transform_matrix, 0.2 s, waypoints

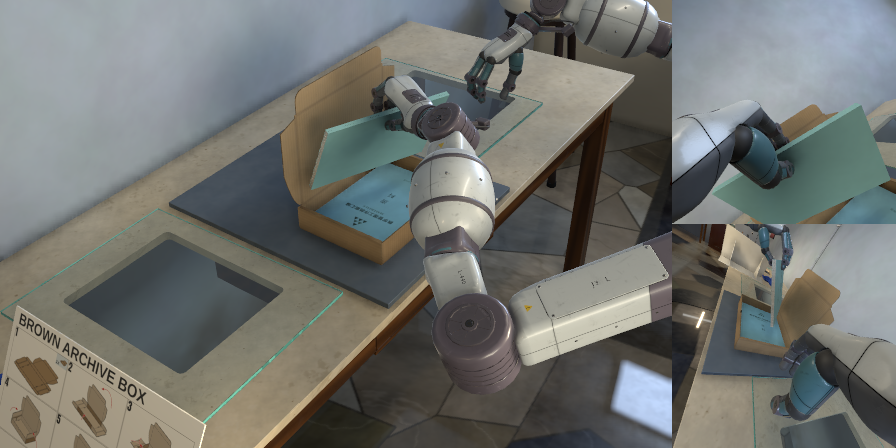R 840 -299 186, 8 14 -99, 46 87 16, 48, tips 21 24 153, 30 92 155, 5 92 154. L 863 111 299, 66 -24 -72, -67 25 -70, 6, tips 22 -40 152, 32 -65 154, 7 -66 154. Base. Camera -13 1313 1102, 53 -61 -59, -78 -63 -4
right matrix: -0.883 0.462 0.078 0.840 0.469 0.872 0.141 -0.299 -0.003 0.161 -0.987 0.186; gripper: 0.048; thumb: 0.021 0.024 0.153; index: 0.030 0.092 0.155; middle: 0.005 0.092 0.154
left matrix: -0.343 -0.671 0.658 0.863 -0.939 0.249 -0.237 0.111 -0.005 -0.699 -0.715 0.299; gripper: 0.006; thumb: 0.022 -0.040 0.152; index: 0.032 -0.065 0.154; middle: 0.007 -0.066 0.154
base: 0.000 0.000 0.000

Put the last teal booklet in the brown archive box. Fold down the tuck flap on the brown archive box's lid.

right matrix: -0.883 0.462 0.078 0.841 0.468 0.872 0.142 -0.298 -0.003 0.162 -0.987 0.186; middle: 0.005 0.091 0.154
left matrix: -0.348 -0.664 0.661 0.865 -0.937 0.254 -0.239 0.093 -0.009 -0.703 -0.711 0.297; gripper: 0.000; thumb: 0.026 -0.064 0.144; index: 0.029 -0.049 0.146; middle: 0.007 -0.056 0.148
